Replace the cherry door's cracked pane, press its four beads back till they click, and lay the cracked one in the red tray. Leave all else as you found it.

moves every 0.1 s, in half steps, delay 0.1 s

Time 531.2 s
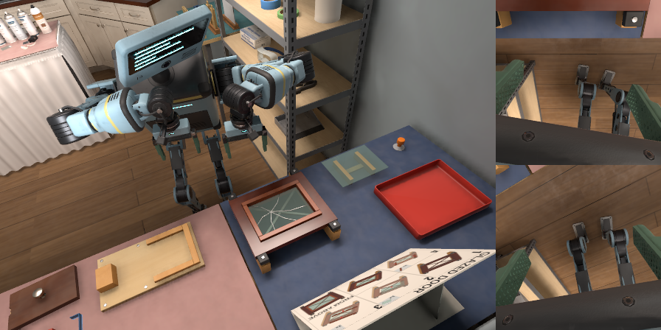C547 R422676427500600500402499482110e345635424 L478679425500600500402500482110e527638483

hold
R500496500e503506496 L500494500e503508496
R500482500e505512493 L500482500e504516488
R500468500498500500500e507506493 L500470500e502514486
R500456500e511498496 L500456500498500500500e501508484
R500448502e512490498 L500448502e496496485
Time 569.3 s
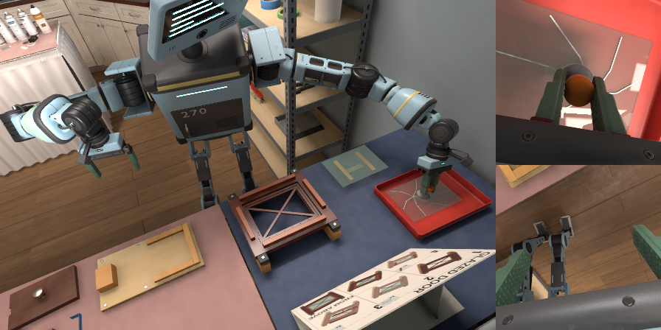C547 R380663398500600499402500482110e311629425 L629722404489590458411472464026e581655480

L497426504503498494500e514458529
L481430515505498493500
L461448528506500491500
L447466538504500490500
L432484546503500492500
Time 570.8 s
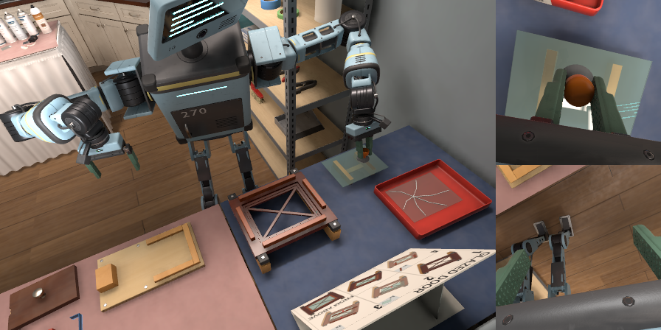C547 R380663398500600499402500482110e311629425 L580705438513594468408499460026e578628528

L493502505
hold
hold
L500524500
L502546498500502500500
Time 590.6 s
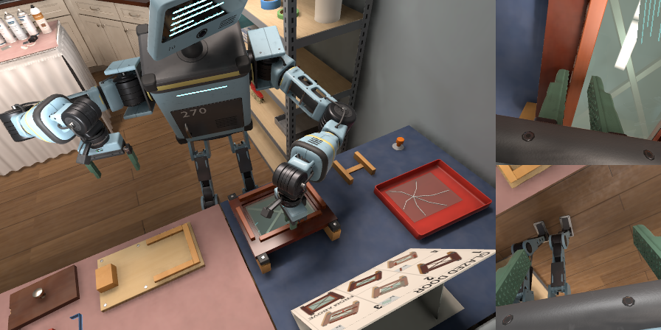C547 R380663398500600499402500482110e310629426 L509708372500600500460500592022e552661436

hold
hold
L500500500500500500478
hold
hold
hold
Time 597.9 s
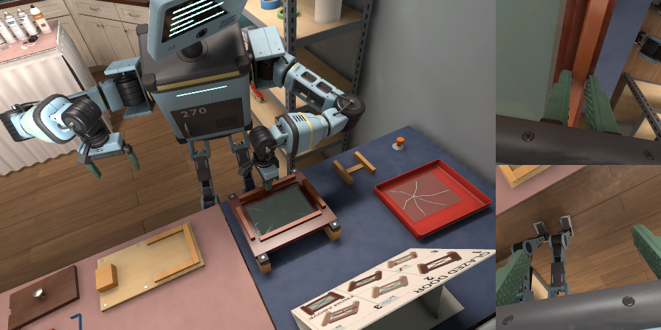C547 R380663398500600499402500482110e310629426 L492709411500600500460500592014e561661445

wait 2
L501494496
L502490490500500502500
L505490481497500506500
L508494473497500506500
L508500475
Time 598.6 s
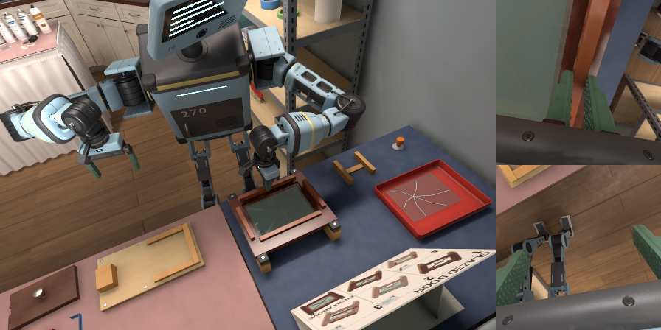C547 R380663398500600499402500482110e310629426 L493707409498600499460500592013e562660445

L507504481
L504506488
L503508496
L504506503
L508504503
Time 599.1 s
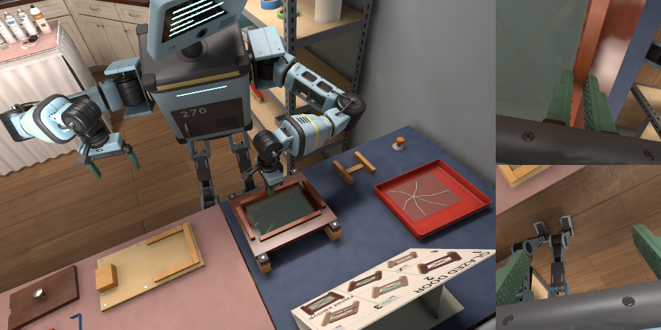C547 R380663398500600499402500482110e310629426 L494708405497600498460500592013e562660445

L504506503501500496500
L500508502503500494500
L496508501
L495506503500500498500
L497504504
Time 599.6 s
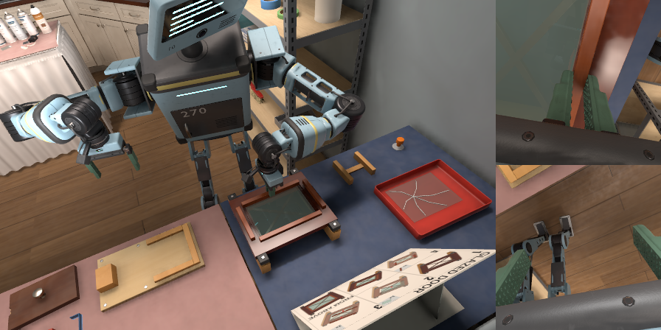C547 R380663398500600499402500482110e310629426 L495710405500600500460500592013e561661445

hold
hold
L498508502
L498514502
L498518502
L498522502
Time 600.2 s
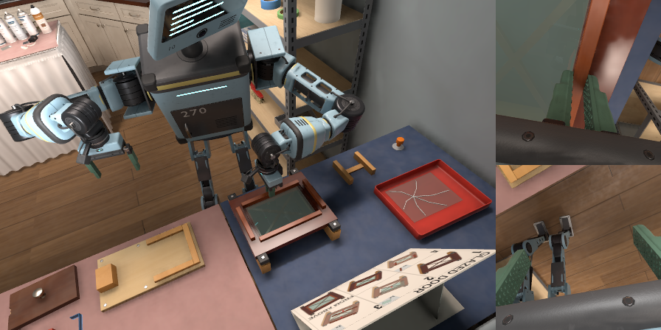C547 R380663398500600499402500482110e311629426 L495711405500600499460501592013e561661445

L498524502
L498520502
L498512502
L498502502e500494498
L498496502
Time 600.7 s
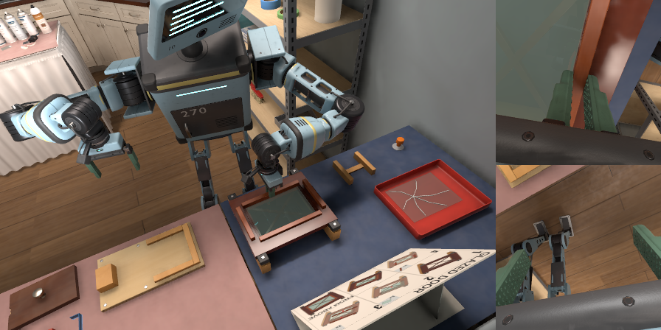C547 R380663398500600499402500482110e310629426 L495711405501600499460501592013e561662445

L498490502
L498488502
hold
hold
L496488501500500500521
hold
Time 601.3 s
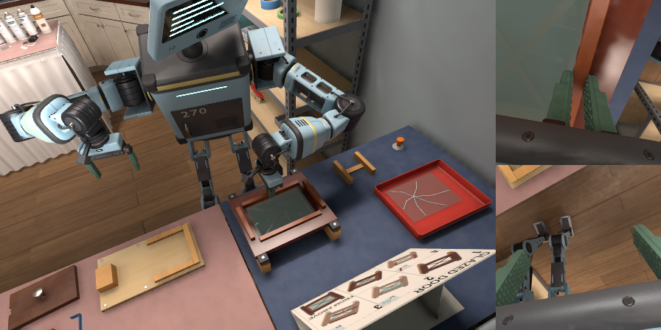C547 R380663398500600499402500482110e310629426 L495711405500600499460501592013e561661445

hold
hold
L500484498
L495448493
L487438482500488500500
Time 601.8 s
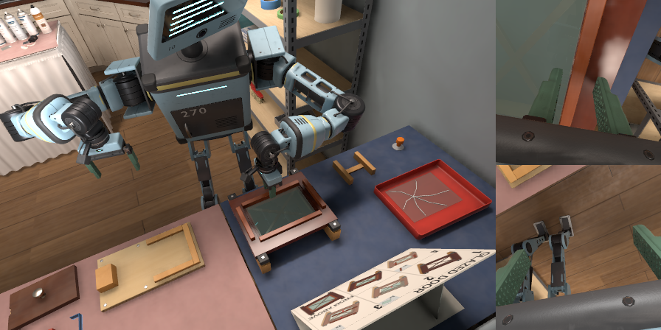C547 R380663398500600499402500482110e310629426 L494709406500600499460501592034e561659444

L477460468500464500500
L470484461502444500500
L468496458500434500500
L468498458500432500500e463500468
L468498458500430500500e462498470
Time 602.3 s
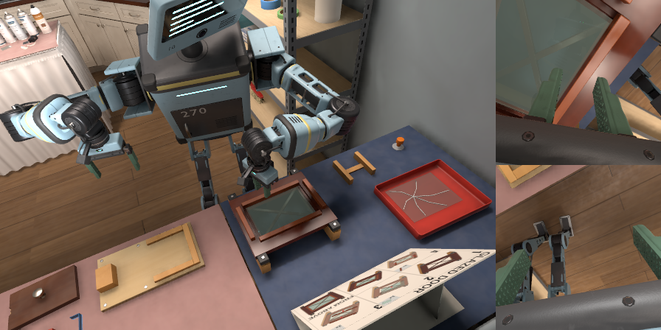C547 R380663398500600499402500482110e311629426 L489699398500600500434500575034e553657436

L468500458498430500500
L469500456498430500500
L468500458500430500500
L468498458500430500500
L468500458498430500500
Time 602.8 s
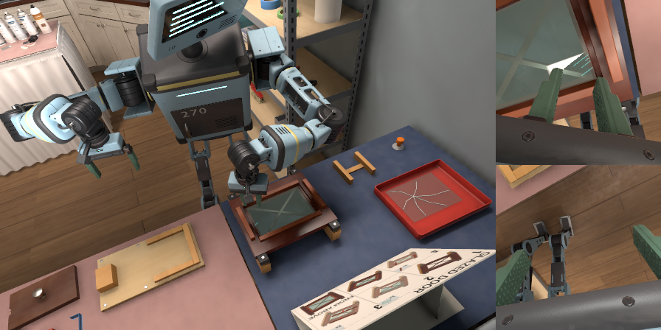C547 R380663398500600499402500482110e311629425 L479698385500600500401500511034e542657428

L470500459498430500500e457496479
L477500468500446500500
L488498484500474500500
L498500498
hold
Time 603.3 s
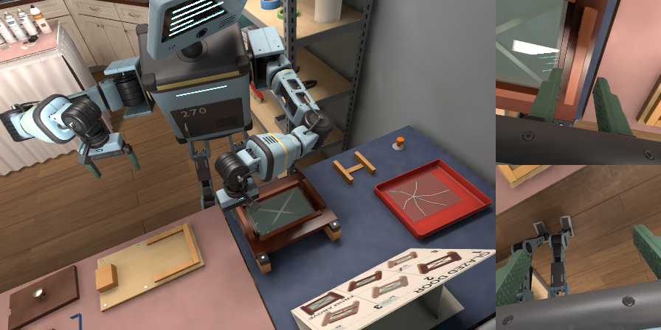C547 R380663398500600499402500482110e311629426 L473698376500600501408501460034e532657423

hold
L500528500
L500554498
L500552498
L500534500
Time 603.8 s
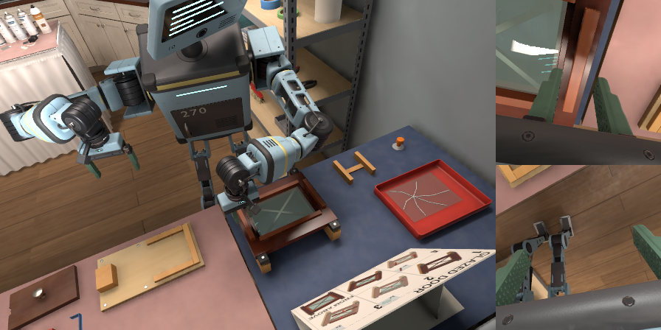C547 R380663398500600499402500482110e310629426 L473704376500600501408501460034e532660424

L500518500
hold
hold
L500500500498500500466
hold
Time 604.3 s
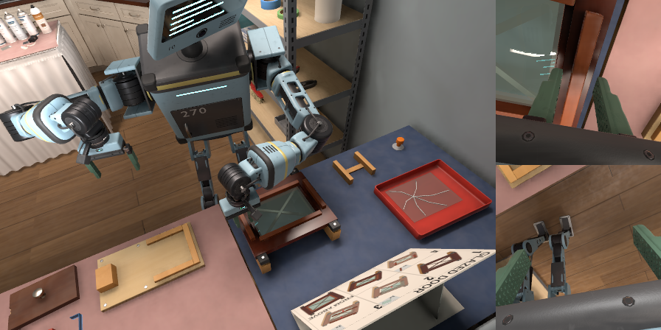C547 R380663398500600499402500482110e310629426 L473709376500600501408501460034e532663425

hold
hold
hold
hold
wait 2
L501494504500494500500
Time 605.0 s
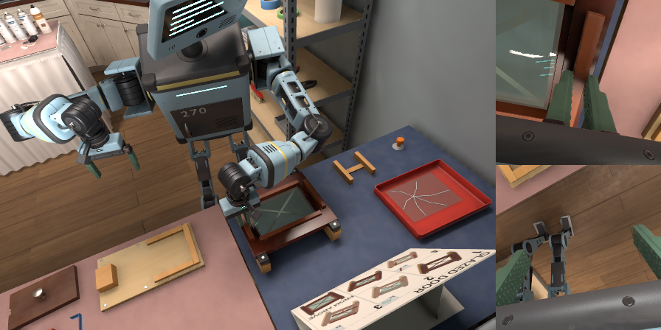C547 R380663398500600499402500482110e310629426 L473709376500600500408500460013e532663425

L505492507500490500500
L511494508500492500500
L513496506502494500500
L512498500
L509500495500500500500
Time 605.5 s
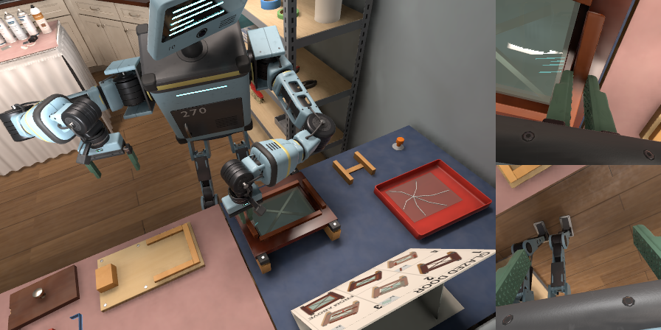C547 R380663398500600499402500482110e310629426 L475707378500600500411500454013e534663426

L510500500500508500500
L515500507500514500500
L517502509
L513504508500502500500
L507510505
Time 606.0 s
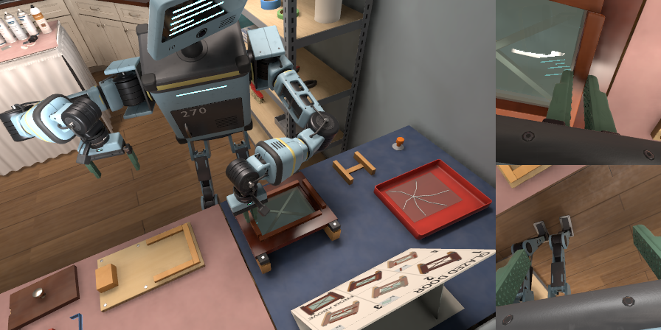C547 R380663398500600499402500482110e310629426 L478708378500600500408500460013e537663427

L502514502
L496514499
L494508497
L496504497
hold
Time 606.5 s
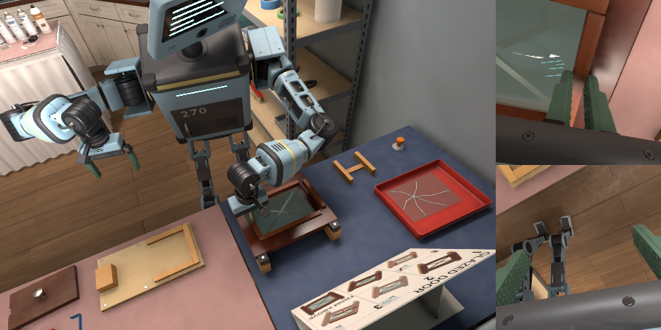C547 R380663398500600499402500482110e311629426 L479710379501600500408501460013e537664428

hold
L496508499
L498514500
L498518500
L498522500
L498522500
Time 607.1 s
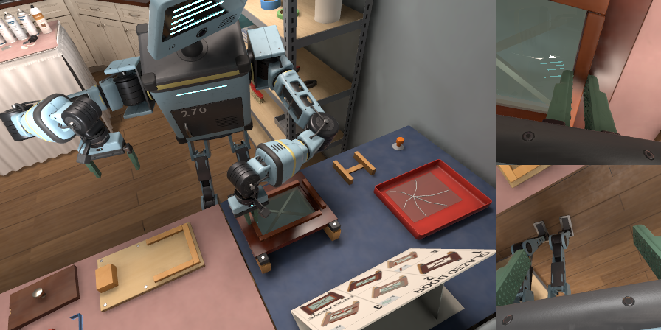C547 R380663398500600499402500482110e311629426 L479711379501600500408501460013e537664428

hold
L496514499e502500500
L496504499
L496498499
L496492499
L496490499
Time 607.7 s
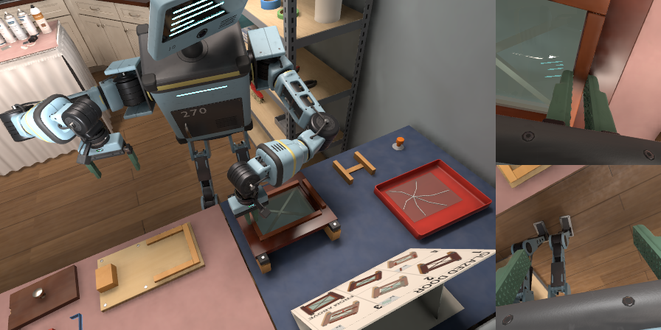C547 R380663398500600499402500482110e310629426 L479711379501600500408501460013e538664428

hold
hold
L496490499500500502521
hold
hold
hold
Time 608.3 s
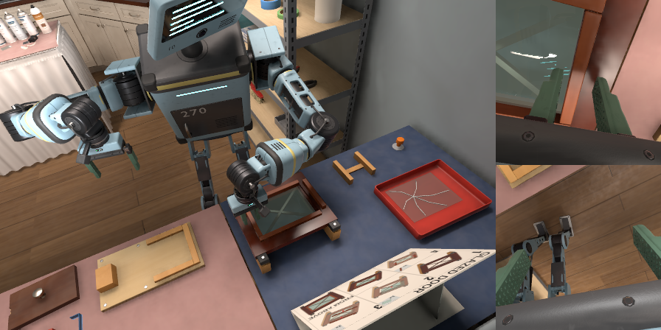C547 R380663398500600499402500482110e310629426 L478710379500600500408500460033e538663427

L504482501
L510446504
L532436513
L566460529
L591484539
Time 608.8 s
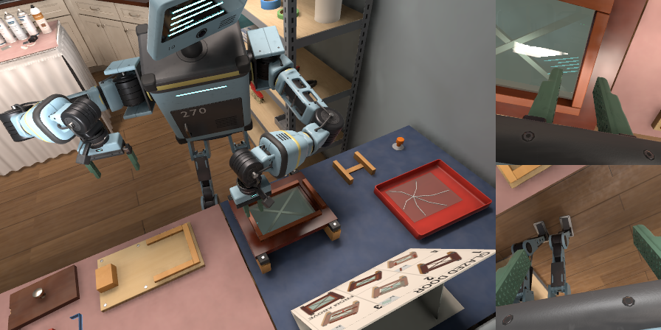C547 R380663398500600499402500482110e310629426 L483700381500600500408500460034e541659428

L598496544e582492558
L596500544
L596500542
L596500542
L596500542
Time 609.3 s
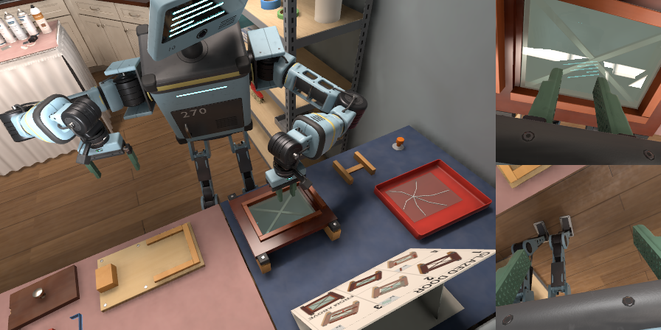C547 R380663398500600499402500482110e311629426 L508698391500600499408500460034e562658445

L591500541
L583500538
L561500526
L529500511e513488522
hold
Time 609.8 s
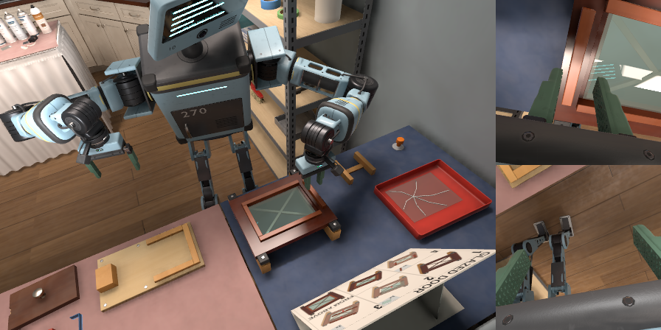C547 R380663398500600499402500482110e311629425 L531699402500600500408500460034e575655464

hold
hold
hold
L500528500
L498554500
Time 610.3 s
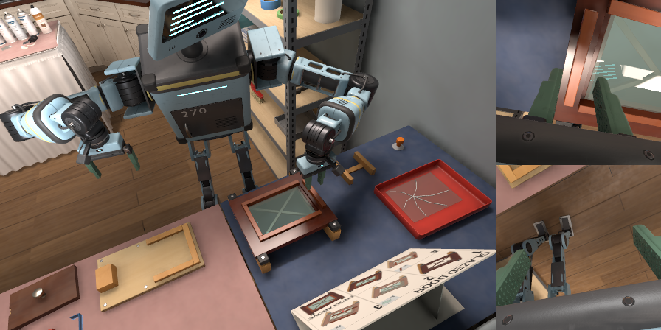C547 R380663398500600499402500482110e310629426 L531699402500600500408500460034e576654464

L498554500
L498536498
L498518500
hold
L500500500
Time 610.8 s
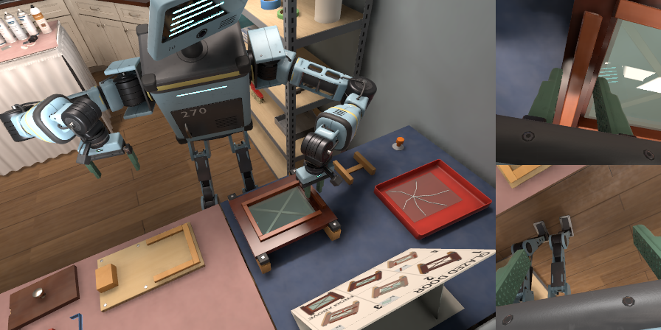C547 R380663398500600499402500482110e311629426 L531709402500600500408500460034e575658465

L500500500500500500466
hold
hold
hold
hold
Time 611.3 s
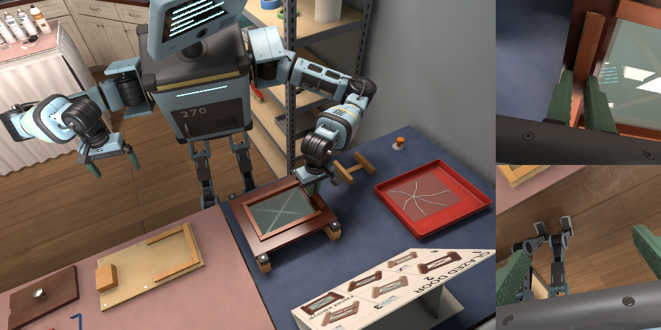C547 R380663398500600499402500482110e311629426 L531709402500600500408500460013e575658465

hold
L498496502500506500500
L492490501500512500500
L488492498500510500500
L487496496500506500500
L491498492
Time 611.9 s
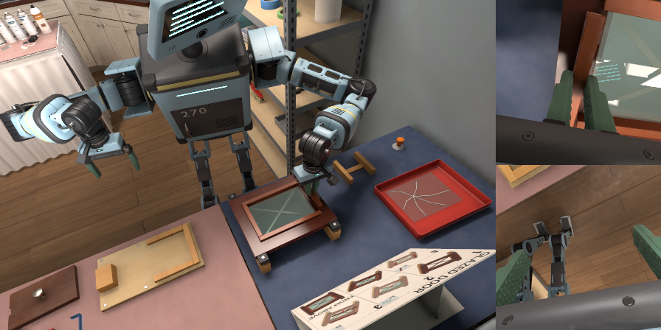C547 R380663398500600499402500482110e310629426 L529708402500600500406500465013e575658464

L497500491
L493500491500492500500
L485500491500486500500
L483502493500490500500
L485506495
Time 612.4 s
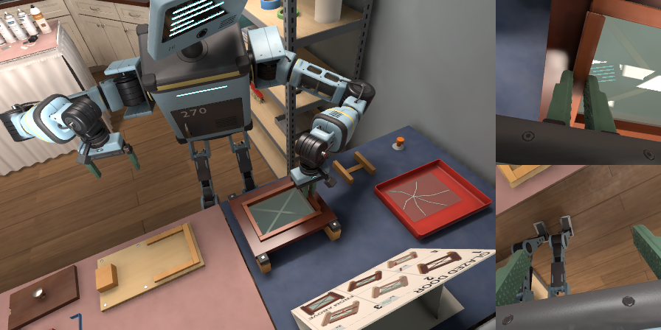C547 R380663398500600499402500482110e311629426 L526708399500600500408500461013e573659461

L492510499
L498514502
L504512503
L506508503
L504504503
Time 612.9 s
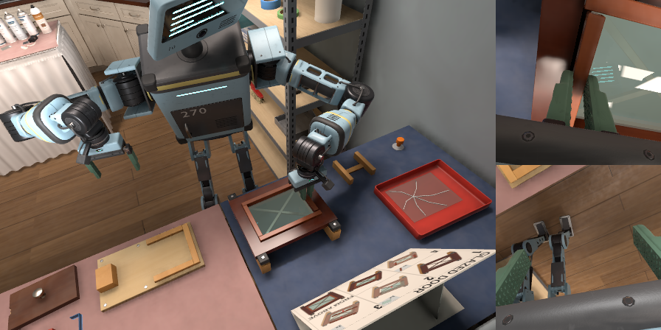C547 R380663398500600499402500482110e311629426 L525711399500600500408500460013e572660460

L500502500
hold
hold
L498506502
L498514502
L498518502
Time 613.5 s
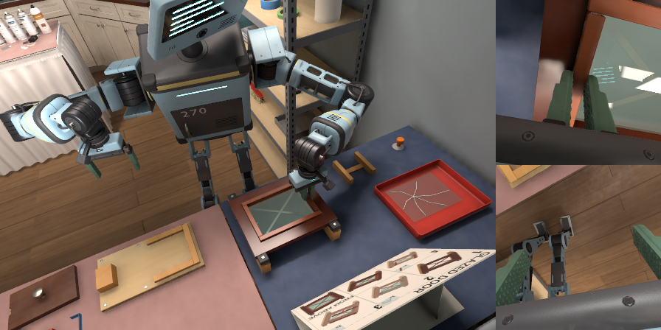C547 R380663398500600499402500482110e311629426 L526711399500600500408500460013e572661461

L498524502
hold
hold
L496514501
L496506501
L496498501
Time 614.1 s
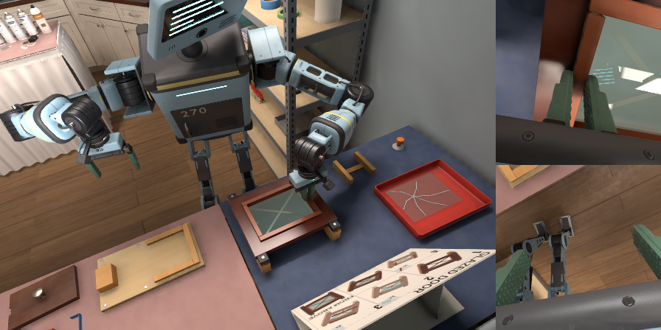C547 R380663398500600499402500482110e311629426 L526711399501600499408500460013e572661461

L496492501e501490496
hold
hold
L496492499502500500521
hold
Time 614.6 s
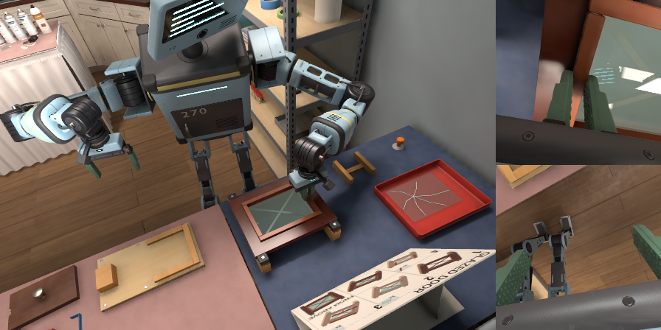C547 R380663398500600499402500482110e311629426 L526711399501600500408500460013e573660461

hold
hold
L502496502500500500536
L500466502
L495434503
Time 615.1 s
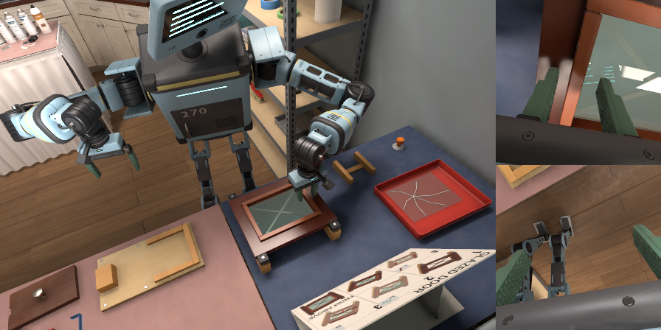C547 R380663398500600499402500482110e311629426 L525710399501600500408501460048e572659460

L484418510
L472418520
L461422528e499468484
L454430535e501452484
L456440533e500442486
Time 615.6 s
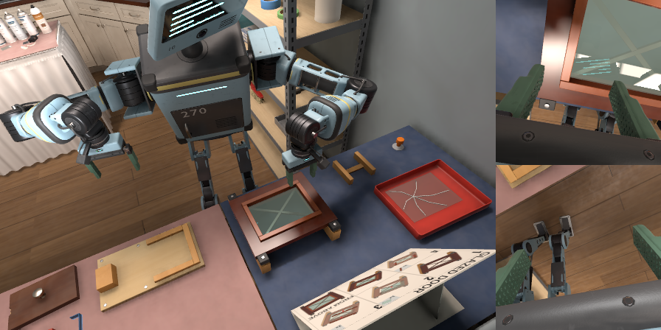C547 R380663398500600499402500482110e311629425 L520689404501600500408500460070e572652457

L465452529e498454488
L479474517e499478494
hold
hold
hold
